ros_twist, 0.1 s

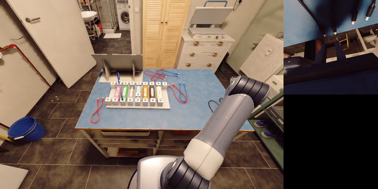R 396 -403 79, -56 3 -83, 1 -100 -4, 25. Base. Camera 20 153 692, 68 1 -74, 2 -100 0

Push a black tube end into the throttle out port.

twist: {linear: {x: -0.040, y: -0.048, z: -0.094}, angular: {x: -0.15, y: 0.14, z: -0.13}}
gripper: {position: 0.025}
cmd_vel: {linear: {x: 0.000, y: 0.000}, angular: {z: 0.00}}
